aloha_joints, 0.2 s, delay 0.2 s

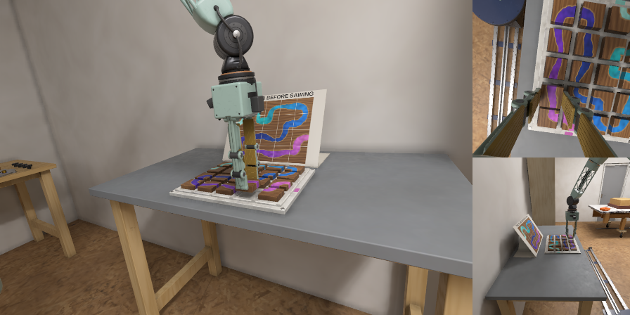R joints 49 47 101 0 33 -139, 550 -603 888, 0 0 -100, 100 1 0, 50. Torso joints 155. Base. Camera 20 -909 1102, 82 51 -25, 50 -86 -11
[0.858, 0.814, 1.755, -0.005, 0.570, -2.432, 0.29, 0.155, 0.000, 0.000, 0.000]

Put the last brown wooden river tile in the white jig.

[0.857, 0.828, 1.755, -0.005, 0.558, -2.428, 0.23, 0.155, 0.000, 0.000, 0.000]
